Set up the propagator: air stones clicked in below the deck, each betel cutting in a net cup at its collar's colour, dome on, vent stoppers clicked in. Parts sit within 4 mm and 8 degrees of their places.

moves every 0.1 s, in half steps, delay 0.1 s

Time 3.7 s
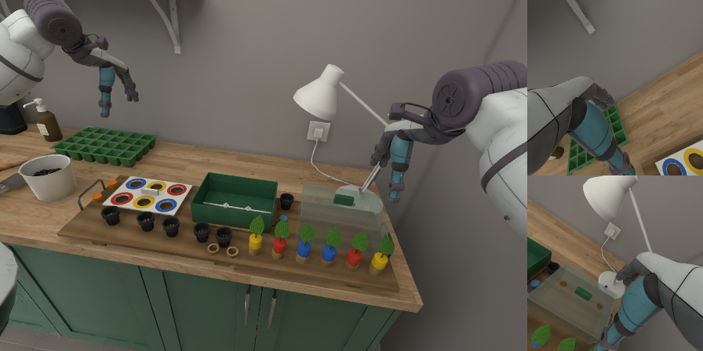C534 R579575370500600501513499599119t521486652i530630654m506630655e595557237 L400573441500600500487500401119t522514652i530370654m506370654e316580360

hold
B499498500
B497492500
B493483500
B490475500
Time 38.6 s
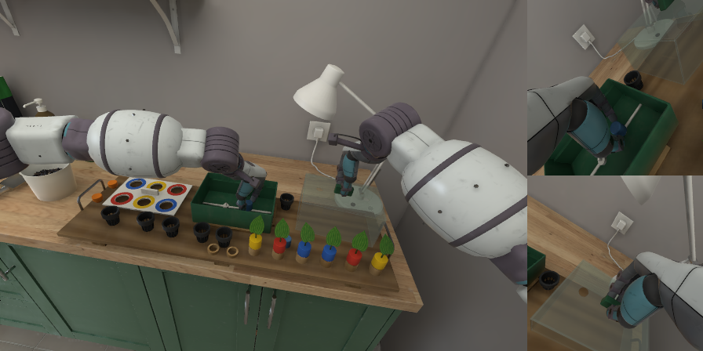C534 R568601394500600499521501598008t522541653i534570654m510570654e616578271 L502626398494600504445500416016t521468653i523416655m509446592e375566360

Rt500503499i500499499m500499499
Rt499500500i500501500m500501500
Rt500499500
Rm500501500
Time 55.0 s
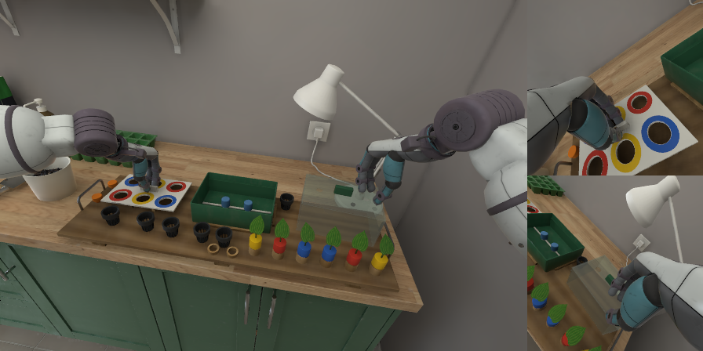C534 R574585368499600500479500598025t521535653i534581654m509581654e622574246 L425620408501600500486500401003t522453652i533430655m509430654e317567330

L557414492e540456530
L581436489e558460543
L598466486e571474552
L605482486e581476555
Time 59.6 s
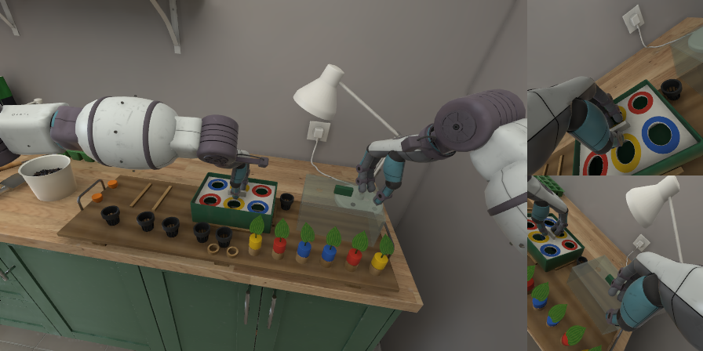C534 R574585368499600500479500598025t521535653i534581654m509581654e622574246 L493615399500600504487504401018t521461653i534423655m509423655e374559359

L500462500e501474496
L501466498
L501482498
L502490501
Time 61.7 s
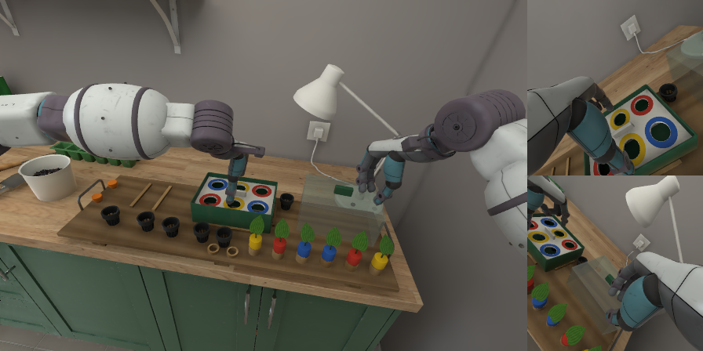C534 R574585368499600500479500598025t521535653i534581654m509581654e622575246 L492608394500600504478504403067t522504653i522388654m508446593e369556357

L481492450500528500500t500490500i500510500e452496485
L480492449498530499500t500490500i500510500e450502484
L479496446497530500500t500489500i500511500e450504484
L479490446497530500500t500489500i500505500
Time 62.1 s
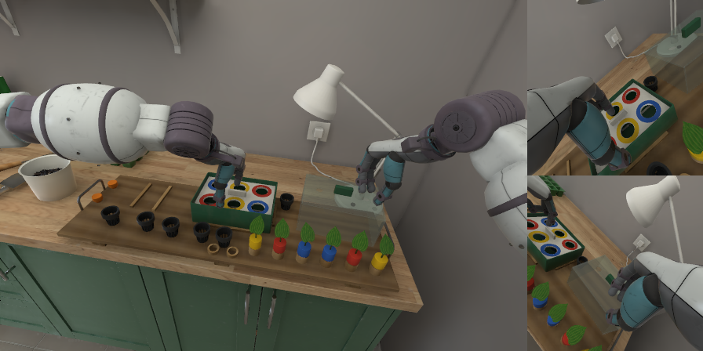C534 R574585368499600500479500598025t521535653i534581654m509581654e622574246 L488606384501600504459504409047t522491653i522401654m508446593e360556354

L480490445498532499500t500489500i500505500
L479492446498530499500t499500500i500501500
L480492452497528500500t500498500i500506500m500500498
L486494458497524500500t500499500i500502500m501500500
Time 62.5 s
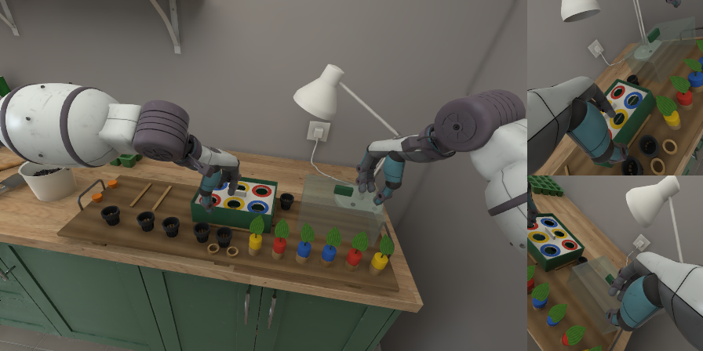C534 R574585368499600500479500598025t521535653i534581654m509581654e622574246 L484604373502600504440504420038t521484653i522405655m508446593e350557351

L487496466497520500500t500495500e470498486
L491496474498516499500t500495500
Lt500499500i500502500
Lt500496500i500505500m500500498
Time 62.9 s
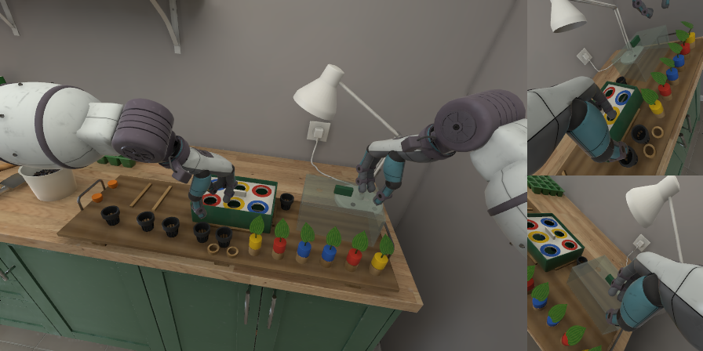C534 R574585368499600500479500598025t521535653i534581654m509581654e622574246 L482603367503600503432504427033t521480653i522407655m509446593e346557348

Lt500498500i499500500m499500500
Li500498500
L503508500
L508524496
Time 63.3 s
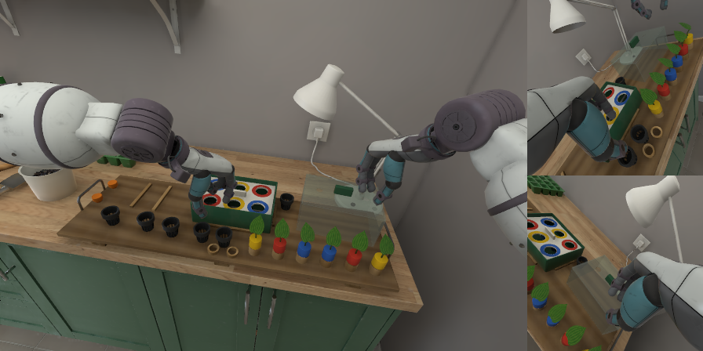C534 R574585368499600500479500598025t521535653i534581654m509581654e622574246 L482604367503600503432504427031t521478653i522407655m508446593e346557349

L515542493
L520552492
L520554492
L517556493e517520510
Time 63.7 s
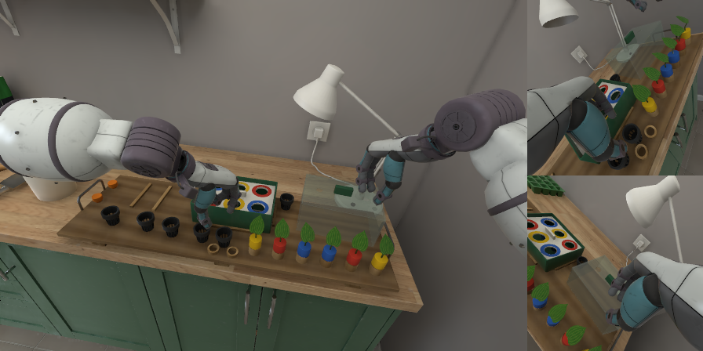C534 R574585368499600500479500598025t521535653i534581654m509581654e622574246 L485613366503600502432503427031t521478653i522407655m508446593e350563351

L512554494e514520508
L508546496
L504534498500500500500t500497500i500503500
L502518501t500495500i500505500
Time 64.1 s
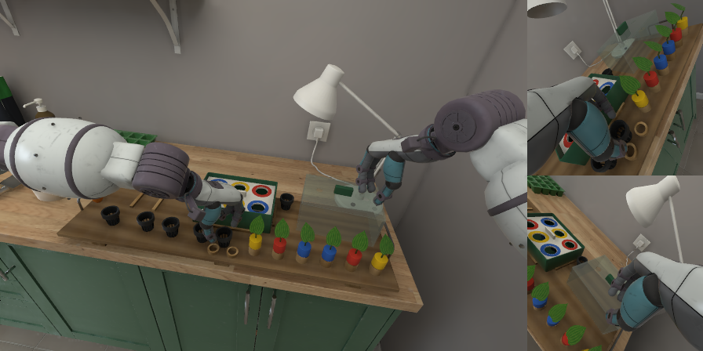C534 R574585368499600500479500598025t521535653i534581654m509581654e622574246 L487623365502600502432503427030t521477653i522407655m508446593e352567352

hold
L500502500t500496500i500505500
Lt500496500i500505500
Lt500501500i500501500
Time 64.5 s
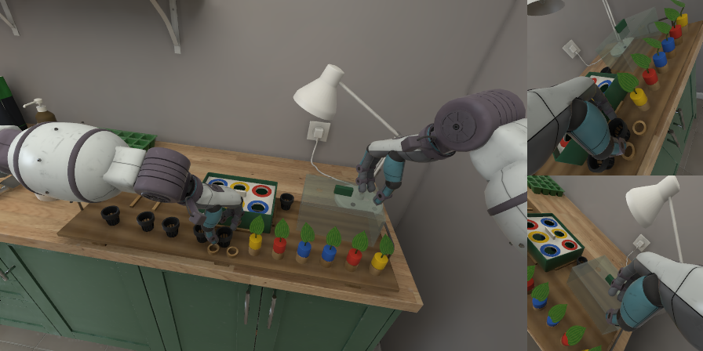C534 R574585368499600500479500598025t521535653i534581654m509581654e622574246 L487624365502600502432503427024t521473653i522412655m508446593e352568352

Lt500498499i500503499m500500499
Lt500494499i501506499m501500496
L500498500t501493499
L500488500t501493499i501506499m500500496
L500466500i501507499m500500496
L499442504500504500500t500493499m500500496
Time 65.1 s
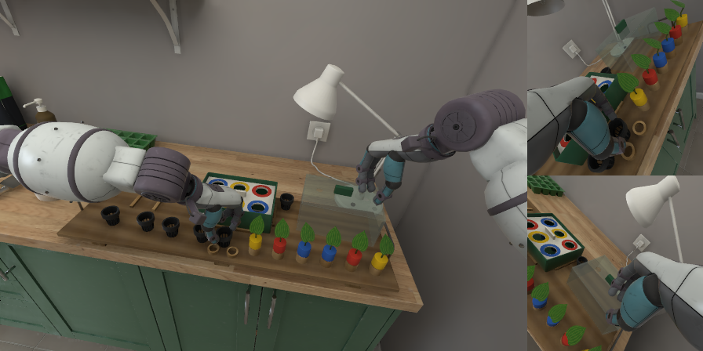C534 R574585368499600500479500598025t521535653i534581654m509581654e622574246 L487622365502600502432503427021t522472653i523413655m509446588e352566352

L500420510500512500500m500500496e496456492
L504410525500524500500m500500496e493456493
Re501498498 L510416551500538500500e495470494
L513440575497550500500m500500496
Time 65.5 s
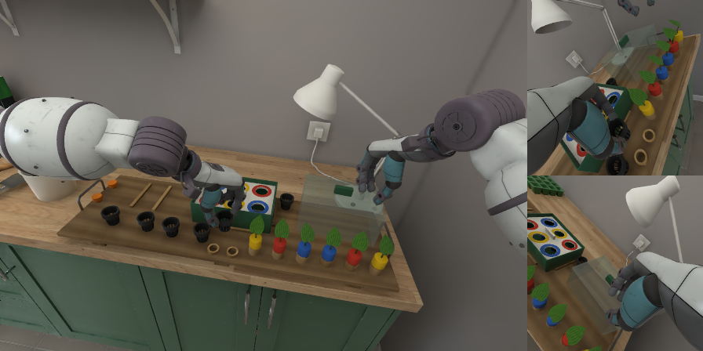C534 R574585368499600500479500598025t521535653i534581654m509581654e622574246 L488606368502600503424504436021t521472653i523414655m509446583e351558351

L518474593497554500500
L518502593498548499500
L512534570500534497500m500498499e524540515
L507538539501518498500
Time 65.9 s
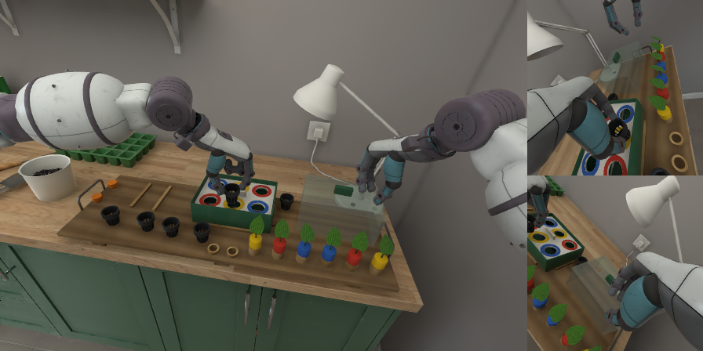C534 R574585368499600500479500598025t521535653i534581654m509581654e622574246 L491602386503600501406503465021t521471653i523413655m509446580e355564354

L502526514
L500508500501502498500
hold
hold
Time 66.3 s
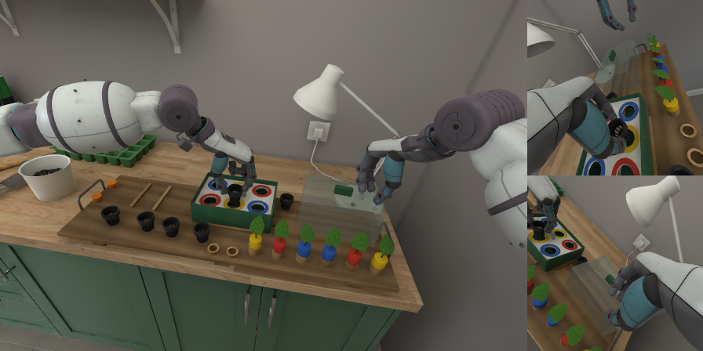C534 R574585368499600500479500598025t521535653i534581654m509581654e622574246 L492606389503600501404504471022t521471653i523413655m509444579e355567354

L500520500506500502500
L498538499512500504500
L497546498515500506500
L498538499514498505500
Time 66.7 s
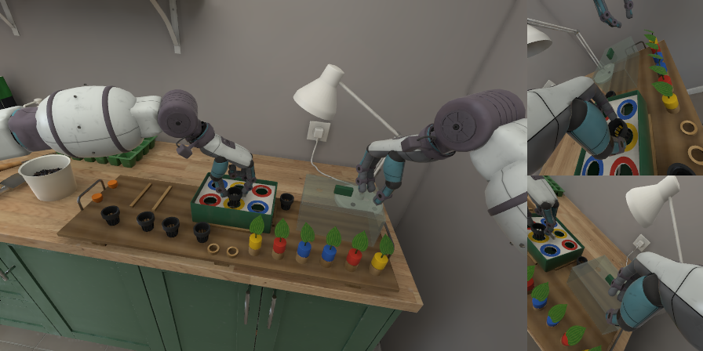C534 R574585368499600500479500598025t521535653i534581654m509581654e622574246 L492611389502600506404504471022t521471653i523413655m509444579e355568354

L501528498
L500518500
L500510497
L501504496t501495499i500505499
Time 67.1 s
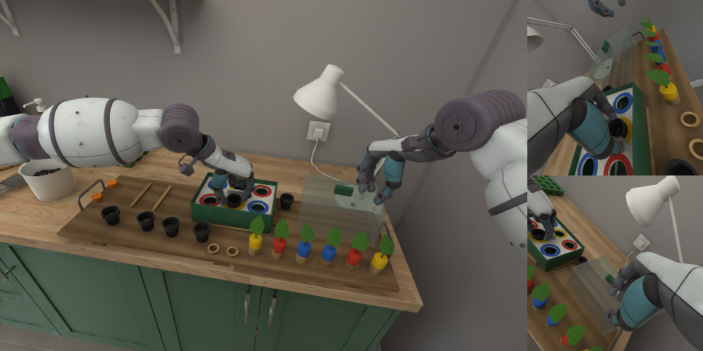C534 R574585368499600500479500598025t521535653i534581654m509581654e622574246 L492616389500599511405503470022t521471653i523413655m509444579e355570354

Lt501498500i500502500
Lt501500500i500499500
Lt500501500
Lt500501500i500499500
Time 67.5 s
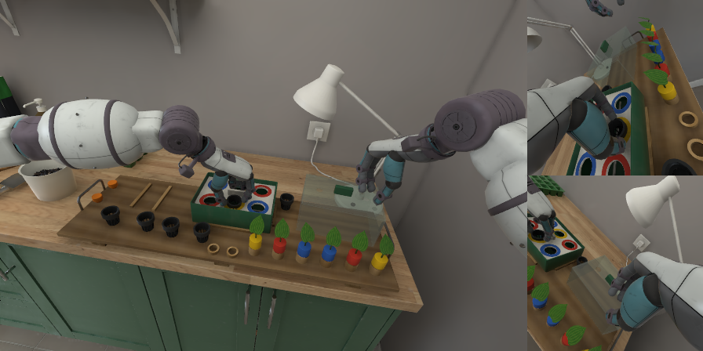C534 R574585368499600500479500598025t521535653i534581654m509581654e622574246 L492616388500599511404503471024t521472653i522412655m509444579e355570354

Lt500502500
Lt500504500i500498500
Li500497500
Lt501504500i500498500
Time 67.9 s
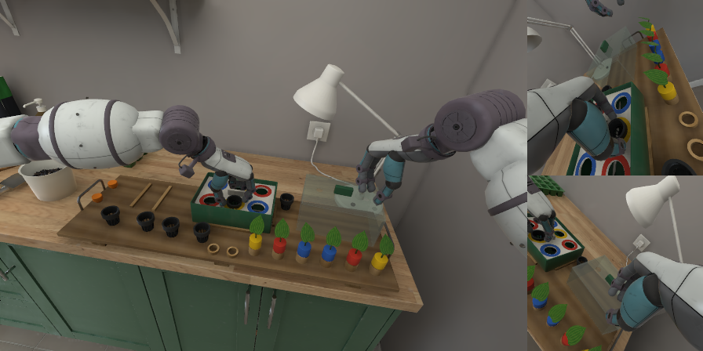C534 R574585368499600500479500598025t521535653i534581654m509581654e622574246 L492617388500599511404503471028t521475653i522410655m509444579e355570354

hold
hold
hold
L496474499t500503500i499498499m500501503e495478497
L485448497500498500500i499498500m500502508
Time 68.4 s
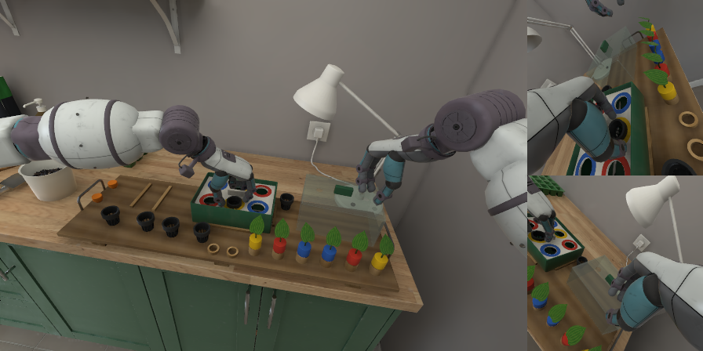C534 R574585368499600500479500598025t521535653i534581654m509581654e622574246 L491615388500599511404503471031t522478653i522408655m509444580e355569354

L452442488498482499500t500501500m500502509
L418460481497464498500t500499500i500499500m500500508
L393478478496454495500m500500506e410482451
L389492478496452495500e404486445
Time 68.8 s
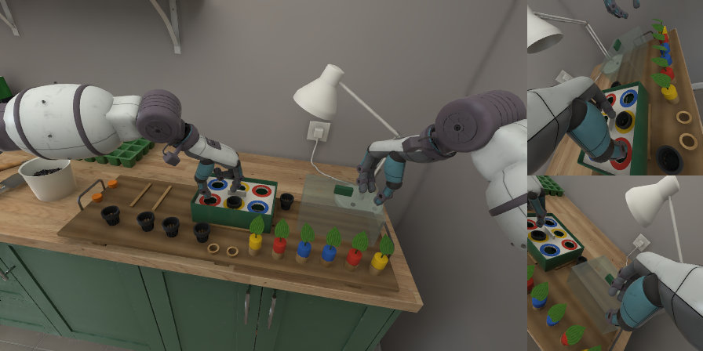C534 R574585368499600500479500598025t521535653i534581654m509581654e623574246 L477606385500600509413504451031t522478653i522407655m509446591e341563347

L390502476495452497500m500500502
L391508477496452499500
L391502477497454498500
L390504476495454497500e424500434
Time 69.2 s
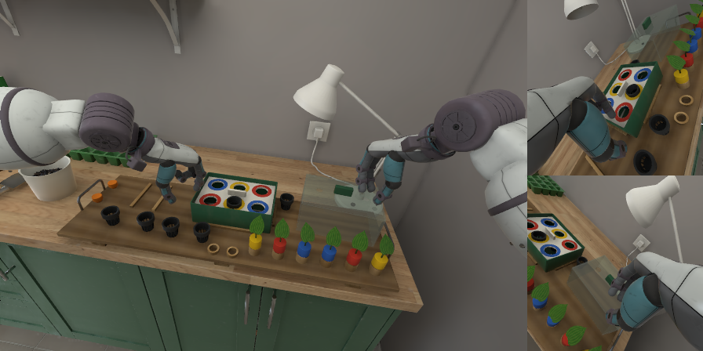C534 R574585368499600500479500598025t521535653i534581654m509581654e622574246 L454607380500600507434505425031t522478653i522406654m509446592e323564335

L389504478494452498500e428496435
L391504477496454499500e437498436
L406504480496460499500
L427504485497468500500
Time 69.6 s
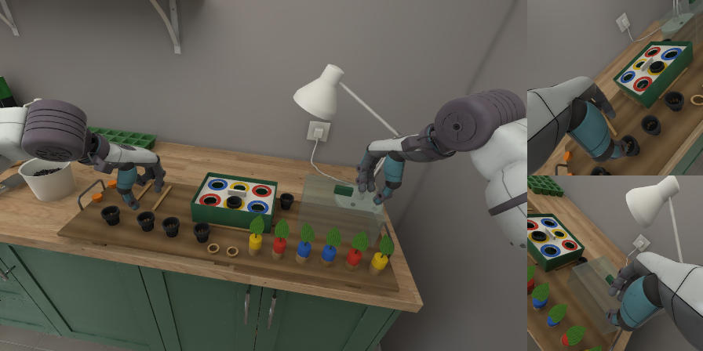C534 R574585368499600500479500598025t521535653i534581654m509581654e622574246 L432607376502600504461504408031t522478653i522406654m509446592e309564321

L459502493497482500500
hold
hold
L502502501
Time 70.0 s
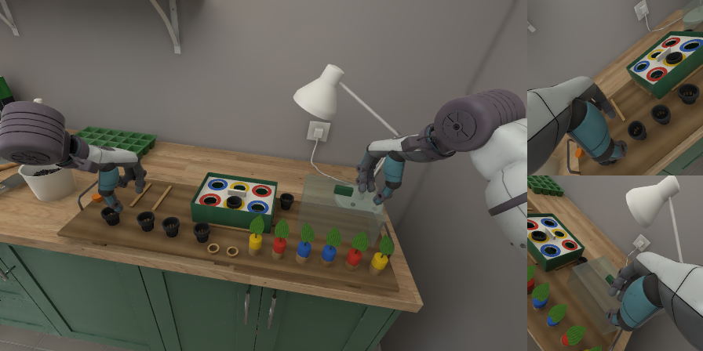C534 R574585368499600500479500598025t521535653i534581654m509581654e622574246 L427608375502600503469504405031t522478653i522406654m509446592e306565317

hold
hold
hold
hold
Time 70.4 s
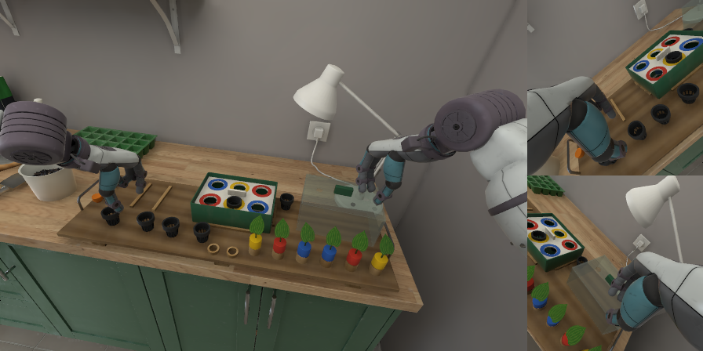C534 R574585368499600500479500598025t521535653i534581654m509581654e622574246 L427608375501600503469503405031t522478653i522406654m509446592e306565318

L500500500
L500500500500498500500
hold
hold
L512520501
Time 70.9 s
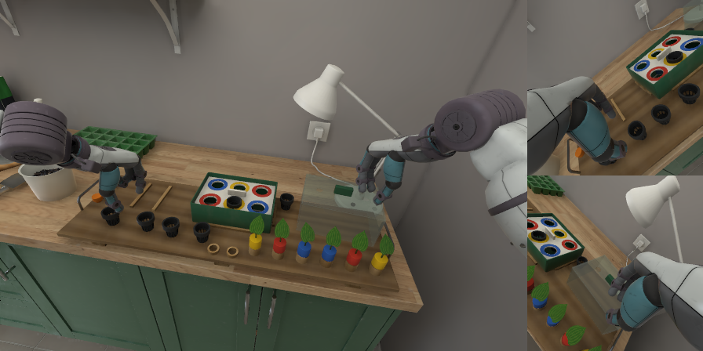C534 R574585368499600500479500598025t521535653i534581654m509581654e622574246 L427608375501600503470503405031t522478653i522406654m509446592e306565318

L523542502
L529556504
L528556505e522518525
L519554504e513516516
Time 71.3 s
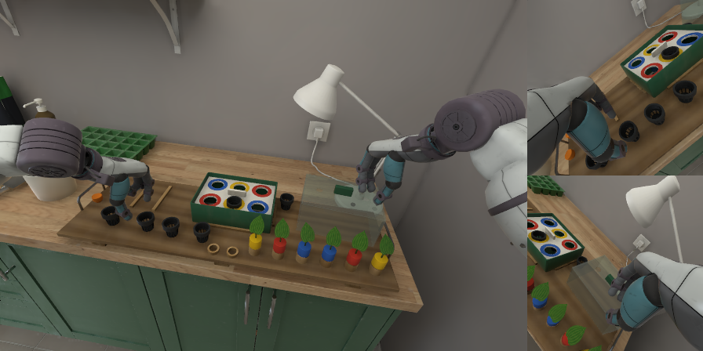C534 R574585368499600500479500598025t521535653i534581654m509581654e622574246 L432617375501600503470503405031t522478653i522406654m509446592e310568322

L509544501t500499500i500501500e509514509
L503526500t500495500i501504500
L501512498
L500504500i500504500
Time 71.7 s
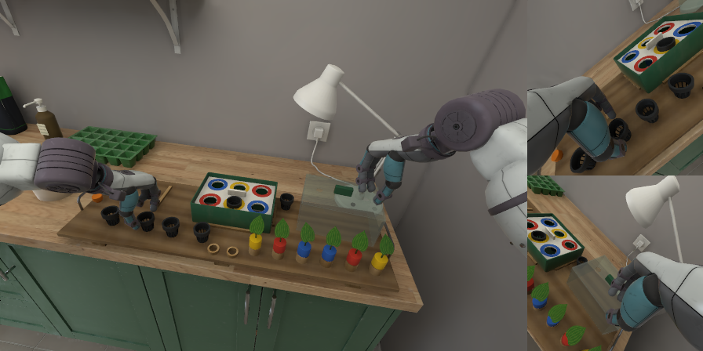C534 R574585368499600500479500598025t521535653i534581654m509581654e622574246 L433624375501600503470503405026t522474653i522409655m509446592e311571324

Lt500497500i500504500
Lt500497500i500504500
Li500504500
Lt500499500i500502500
Lt500495499i501505499m500500497
Lt500494499i501506499m500501496
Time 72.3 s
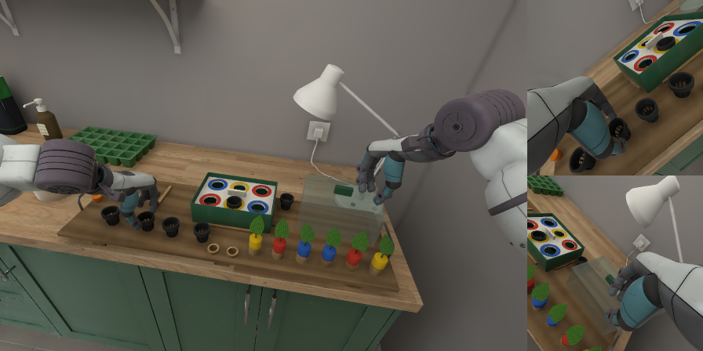C534 R574585368499600500479500598025t521535653i534581654m509581654e622574246 L433624375501600503470503405023t522472653i522413655m509446592e311571323

Lt500493499i501507499m500500496
Lm500500496
Lt500493499m500500496
Lm500500496
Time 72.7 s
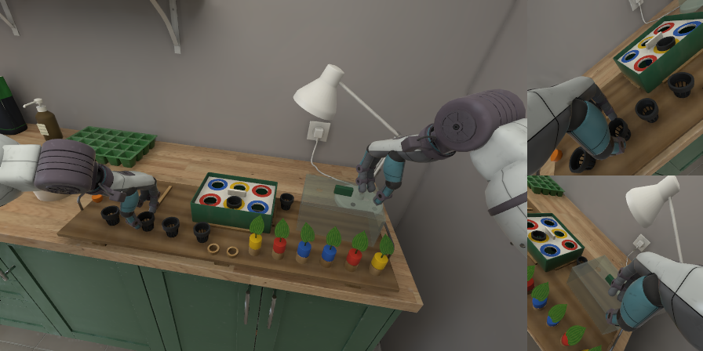C534 R574585368499600500479500598025t521535653i534581654m509581654e622574246 L433624375501600503470503405021t521472653i523414655m509446586e311571323

Lm500500496
L502498501
L502496501t501493499m500500496
L503482500
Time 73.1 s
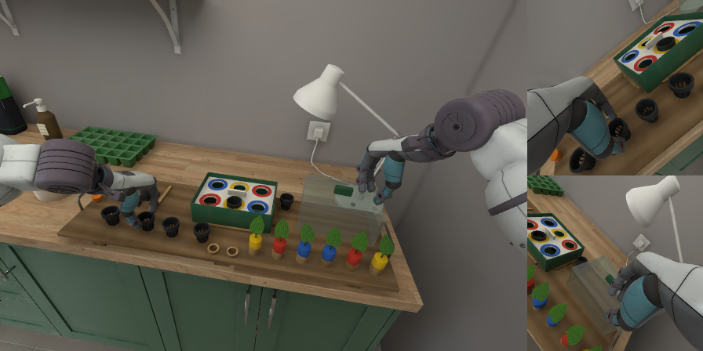C534 R574585368499600500479500598025t521535653i534581654m509581654e622574246 L434624376501600503469503405021t521472653i523414655m509446581e311571324

L503460500
L510438502500492500500m500498499
L526426508500476500500e544456541
L546430518500458500500e576446566
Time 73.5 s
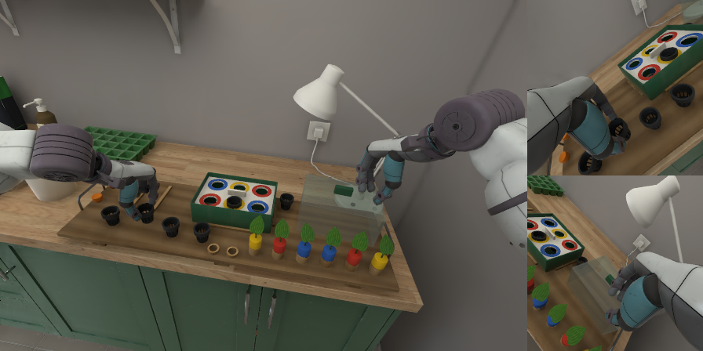C534 R574585368499600500479500598025t521535653i534581654m509581654e622574246 L436613376502600503477504403022t522471653i523414655m509444579e315566327

L564444523499448502500e607448585
L576462527499444502500e626450589
L581472530500442503500e640456586
L583480532500442503500e648450575
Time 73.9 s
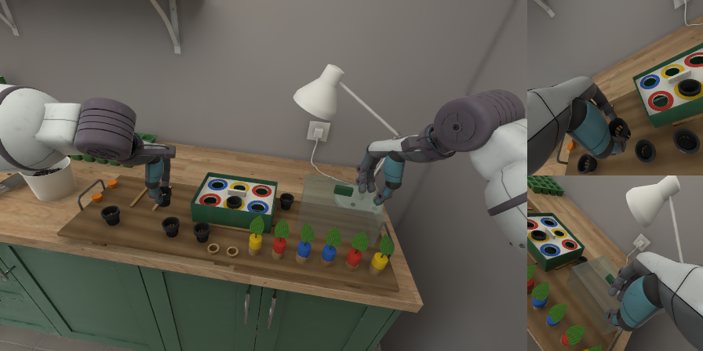C534 R574585368499600500479500598025t521535653i534581654m509581654e622574246 L450603382501600503515503401022t522471653i523414655m509444579e338556344

L584486530500442503500e649434559
L584490530500442503500e650414540
L586494531502440501500e651410526
L574510527502450501500e634428514
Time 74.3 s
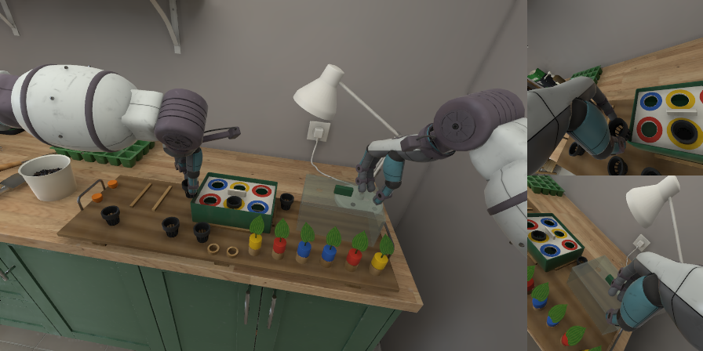C534 R574585368499600500479500598025t521535653i534581654m509581654e622574246 L467601388499600502553502416022t522471653i523414655m509444579e368541353

L557528520502466501500e600454507
L531532512502482501500e559476503
L511518505502492501500e529488501
hold
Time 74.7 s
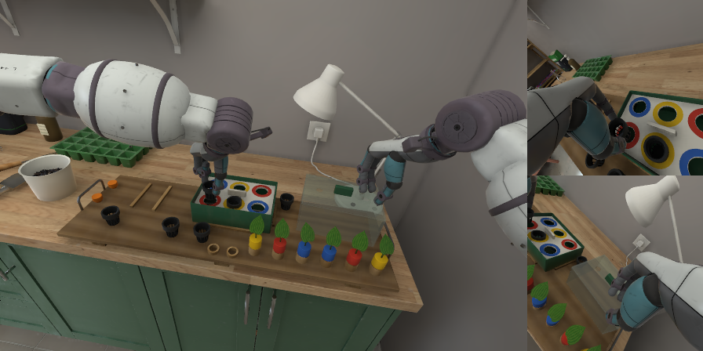C534 R574585368499600500479500598025t521535653i534581654m509581654e622574246 L475607391498600502567503426022t522471653i523414655m509444579e382534354

hold
L500498500
hold
hold
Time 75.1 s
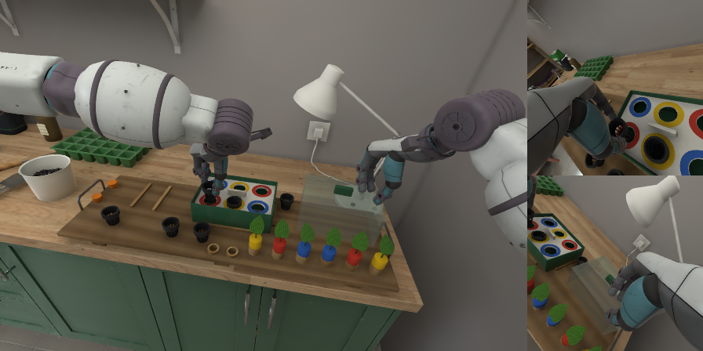C534 R574585368499600500479500598025t521535653i534581654m509581654e622574246 L474606391498600503567504426022t522471653i523414655m509444579e382534354

L500500503
hold
hold
hold
L499518504495500504500e511490498
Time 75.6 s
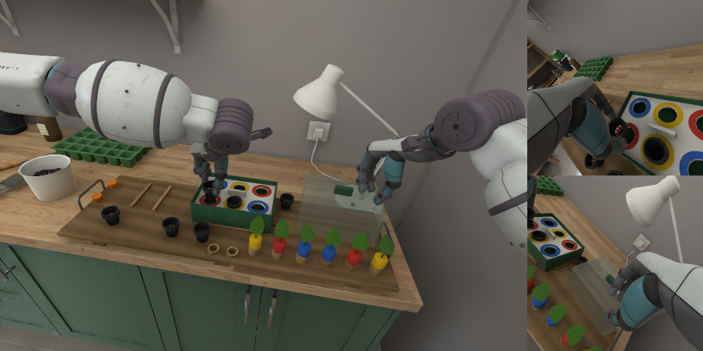C534 R574585368499600500479500598025t521535653i534581654m509581654e622574246 L474606391498600503567504426022t522471653i523414655m509444579e382534354

L499538509491500509500e525480496
L500546507490500510500e536474494
L502540504491500509500e536476494
L500526503495500507500e525484496
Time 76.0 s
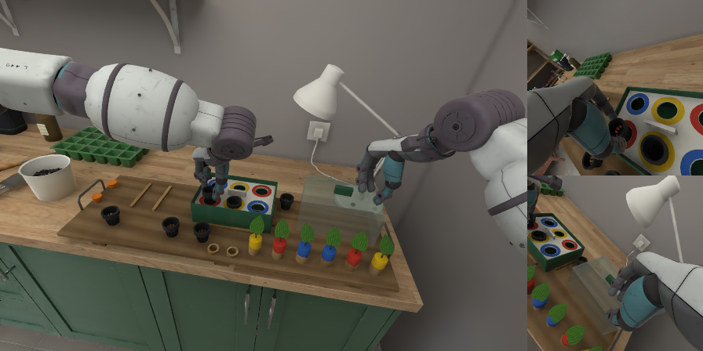C534 R574585368499600500479500598025t521535653i534581654m509581654e622574246 L474614392492600497567503426022t522471653i523414655m509444579e389530353

L500514500
L500508500
L503504502t501495499i500505499
Lt500498500i500502500
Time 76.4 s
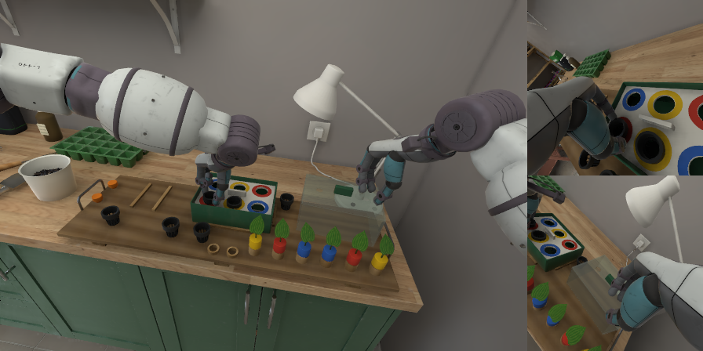C534 R574585368499600500479500598025t521535653i534581654m509581654e622574246 L474616393490599496567503426022t522471653i523414655m509444579e391529353

L502500501t500501500i500499500
hold
Lt500501500i500499500
Lt500501500i500499500
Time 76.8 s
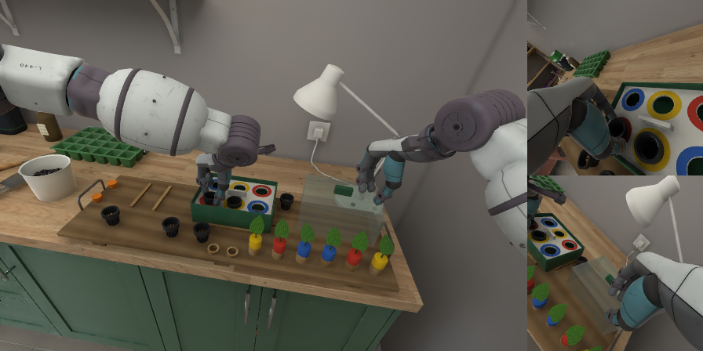C534 R574585368499600500479500598025t521535653i534581654m509581654e622574246 L474617393490599496567503426024t521473653i522412655m509444579e391529353

Lt500503500i500497500
hold
Lm500501503
Lm500501507
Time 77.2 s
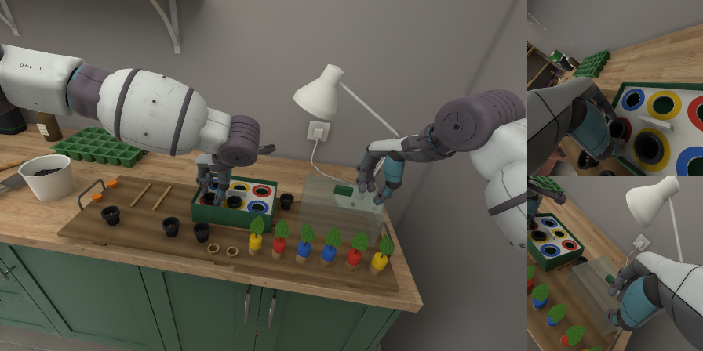C534 R574585368499600500479500598025t521535653i534581654m509581654e622574246 L474617393490599496567503426028t521475653i522409655m509444579e391529353

Lm500500507
Lm500500508
Lm500500507
hold
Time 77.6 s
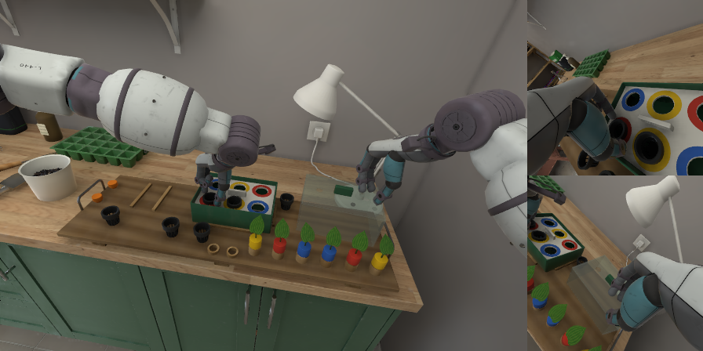C534 R574585368499600500479500598025t521535653i534581654m509581654e622574246 L474617393490599496567503426028t521476653i522409655m509445589e391529353

hold
hold
Lm500500501
hold
L498500499
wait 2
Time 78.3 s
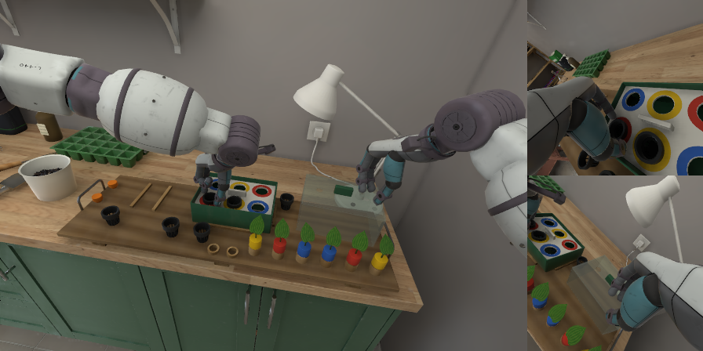C534 R574585368499600500479500598025t521535653i534581654m509581654e622574246 L474617393490599496567503426028t521476653i522409655m509445593e390529353

hold
L497478498t500502500i499498500
L488458489501504498500
L466452469502518497500
L441464448502532494500e397468469
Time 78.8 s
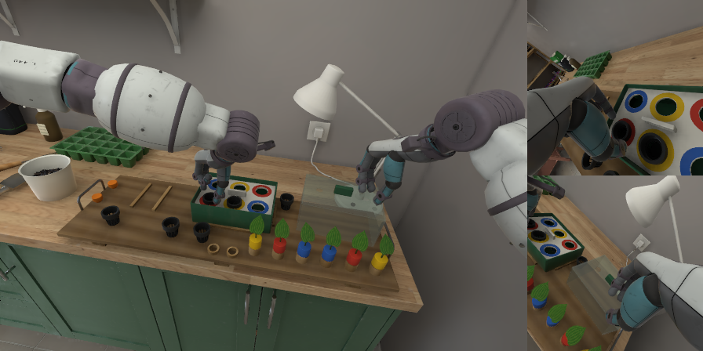C534 R574585368499600500479500598025t521535653i534581654m509581654e622574246 L473611391490599496565503424031t521477653i522407655m509445593e385526351

L426474438503538492500e376474461
L421480435503540492500e367486455
L423486436503540492500e365500451
L426486438502538494500e365510449
